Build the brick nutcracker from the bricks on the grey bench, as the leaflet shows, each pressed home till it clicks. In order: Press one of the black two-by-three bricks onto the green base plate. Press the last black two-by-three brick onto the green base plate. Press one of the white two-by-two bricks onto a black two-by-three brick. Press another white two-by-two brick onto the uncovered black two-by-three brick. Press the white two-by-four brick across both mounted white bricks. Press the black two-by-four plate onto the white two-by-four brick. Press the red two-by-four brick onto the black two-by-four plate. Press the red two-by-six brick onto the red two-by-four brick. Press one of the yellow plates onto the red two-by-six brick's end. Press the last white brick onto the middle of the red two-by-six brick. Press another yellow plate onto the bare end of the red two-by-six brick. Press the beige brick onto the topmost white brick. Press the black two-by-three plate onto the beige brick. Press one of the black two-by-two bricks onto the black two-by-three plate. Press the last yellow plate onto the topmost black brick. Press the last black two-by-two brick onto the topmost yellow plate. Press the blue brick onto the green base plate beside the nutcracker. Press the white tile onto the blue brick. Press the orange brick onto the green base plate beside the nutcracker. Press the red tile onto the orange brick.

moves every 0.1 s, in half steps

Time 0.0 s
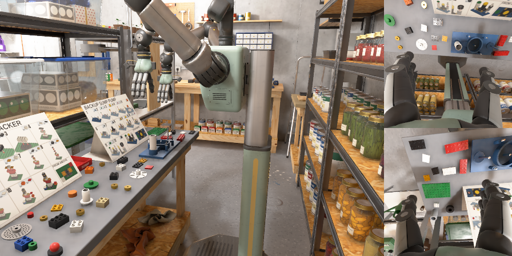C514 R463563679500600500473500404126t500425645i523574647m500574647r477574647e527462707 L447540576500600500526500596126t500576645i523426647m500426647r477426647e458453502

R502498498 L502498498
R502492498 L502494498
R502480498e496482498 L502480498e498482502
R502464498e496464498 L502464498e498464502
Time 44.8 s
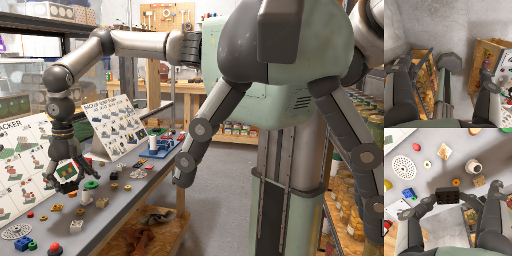C514 R409592451499600500566500575041t500469644i523587641m500528646r477587641e424489513 L518523303500600500407500536126t500576645i523426647m500426647r477426647e590447321

R542448557502546500500e525490566
R542454555502544498500e526496562
R535456546500536500500e526494552
R531464542502528500500e521496541
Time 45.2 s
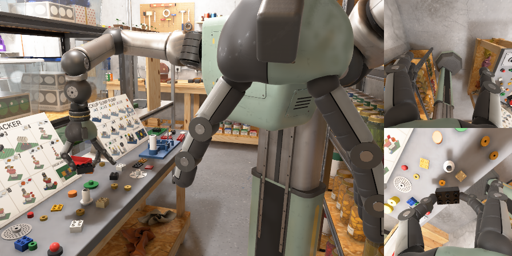C514 R418582462499600501586501552041t500469644i523587641m500528646r477587641e430487528 L518524303500600500407500536126t500576645i523426647m500426647r477426647e589448321

R524472534502520498500
R520478527500514498500
R515484519500510500500
R511488513502506500500
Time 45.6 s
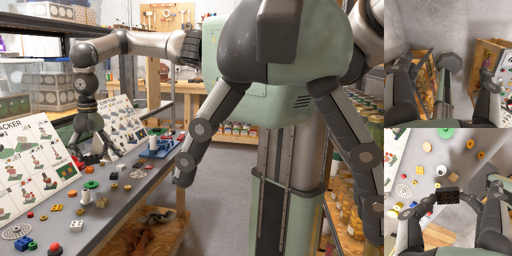C514 R421578468499600501591500542041t500469644i523587641m500528646r477587641e434487535 L518524303500600500407500536126t500576645i523426647m500426647r477426647e589447321

R507492508
hold
hold
hold
hold
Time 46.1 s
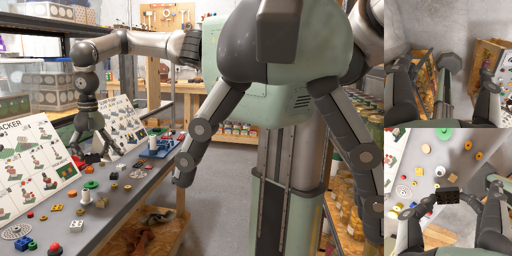C514 R421577468500600502591499542041t500469644i523587641m500528646r477587641e434487536 L518524303500600500407500536126t500576645i523426647m500426647r477426647e589447321

B499495495
B496486486
R500500504498502500500 B494477475
B491467465
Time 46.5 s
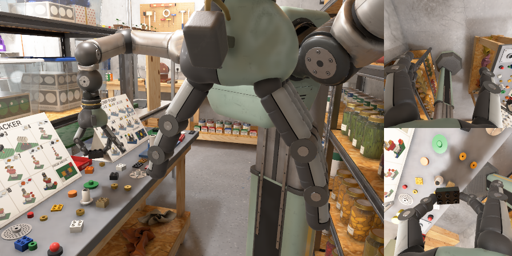C514 R421577481499600502593500536041t500469644i523587641m500528646r477587641e436487546 L507524311499600501409499541126t500576645i523426647m500426647r477426647e582447325

R497502512498500500500 B488459457
B486452450
B484446442
B482442438
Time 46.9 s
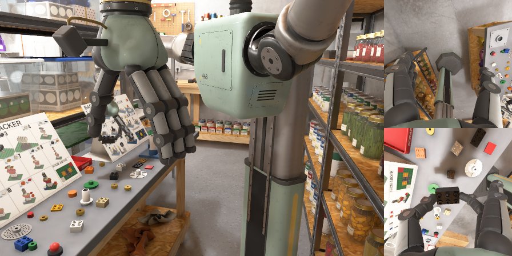C514 R420577526500600502598500521041t500469644i523587641m500528646r477587641e446487584 L478524345500600500417500556126t500576645i523426647m500426647r477426647e556447343

B481439434
B480437432
B479436431
B480437432
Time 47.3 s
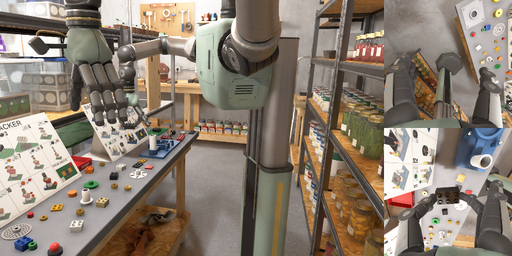C514 R431577581500600502600500500041t500469644i523587641m500528646r477587641e468487632 L450524391500600500430500572126t500576645i523426647m500426647r477426647e526447373

B481440435
B483444439
B484448445
B487456453
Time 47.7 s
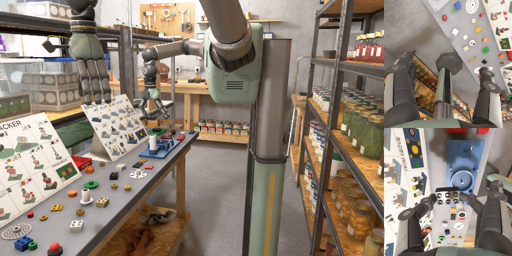C514 R447577622500600501599500484041t500469644i523587641m500528646r477587641e496487670 L435523432500600500443500582126t500576645i523426647m500426647r477426647e505447405

B490463461
B492472469
B495481479
B498491490
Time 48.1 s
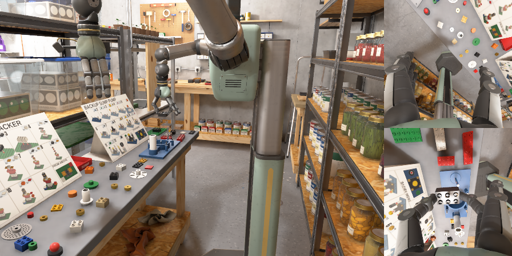C514 R461577645500600501597500474041t500469644i523587641m500528646r477587641e513487688 L430523457500600500452500587126t500576645i523426647m500426647r477426647e496447423

hold
hold
hold
hold
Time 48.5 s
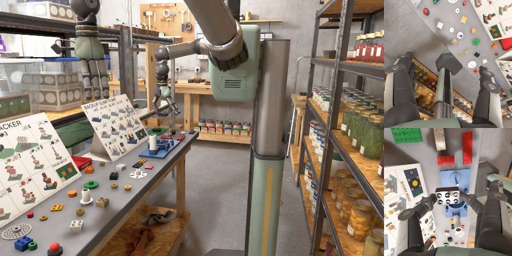C514 R461577644501600502597500474041t500469644i523587641m500528646r477587641e514487688 L429524456500600501451500587126t500576645i523426647m500426647r477426647e496447424

hold
hold
hold
hold
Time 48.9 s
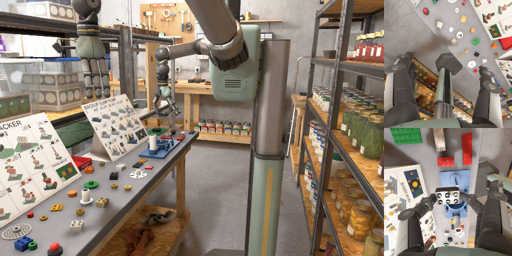C514 R461577645501600501597500474041t500469644i523587641m500528646r477587641e514487688 L429523457500600500452500587126t500576645i523426647m500426647r477426647e496447424

R502498500
R499502512
R496508528
R493514545
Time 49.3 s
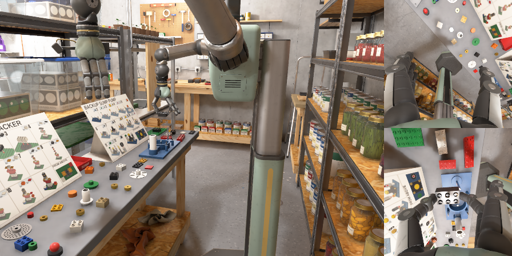C514 R460579649501600502597500474041t500469644i523587641m500528646r477587641e515488689 L429524456500600500451500587126t500576645i523426647m500426647r477426647e496447424

R488520559
R485524575
R482528587
R479532598500502502500
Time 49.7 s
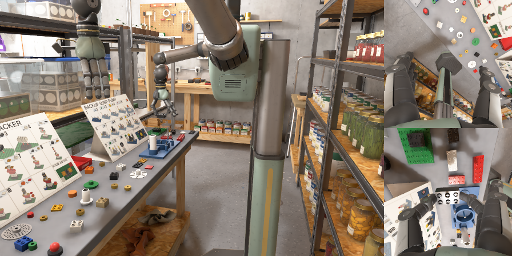C514 R455585667501600501597500474041t500469644i523587641m500528646r477587641e519491690 L429524457500600500451500587126t500576645i523426647m500426647r477426647e496447424

R479534604
R479534604e490502497
R479536602e475500494
R478532592502502502500
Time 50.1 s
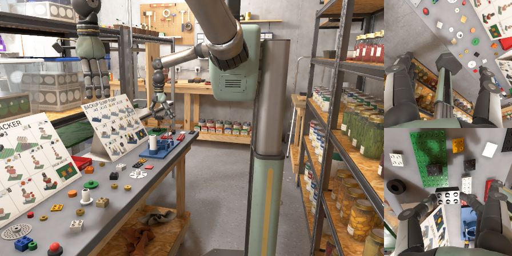C514 R450593689501600501596500473041t500469644i523587641m500528646r477587641e518492690 L429523457500600500451500587126t500576645i523426647m500426647r477426647e496447424

R482532583
R485530571
R490528557
R493528541
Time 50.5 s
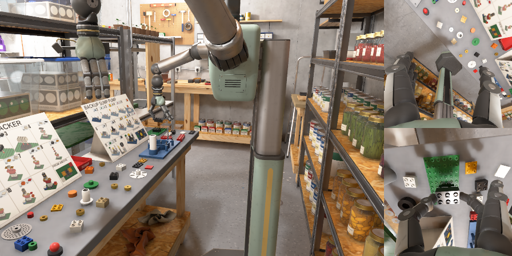C514 R446600704500600501596500472041t500469644i523587641m500528646r477587641e511494688 L429524457500600500451500587126t500576645i523426647m500426647r477426647e496447424

R494526525
R499522510
R502516502
R502508498
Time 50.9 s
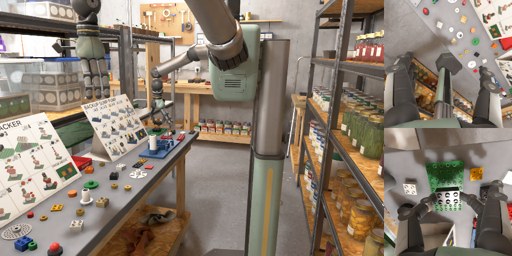C514 R446605707500600501596500472041t500469644i523587641m500528646r477587641e508496687 L429524457500600500451500587126t500576645i523426647m500426647r477426647e496447424

R502502498
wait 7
R502496498
hold
hold
